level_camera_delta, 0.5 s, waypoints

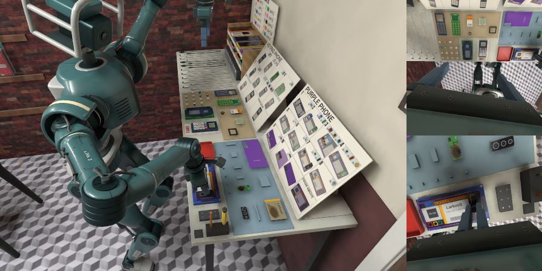R -5 731 567, 24 97 3, 11 1 -99, 11. L 3 375 1028, 0 100 0, -11 0 -99, 110. Base. Camera 776, -1 65 76, 100 2 0

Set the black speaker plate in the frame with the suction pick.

R501505503495500502489 L500500500 B500500500
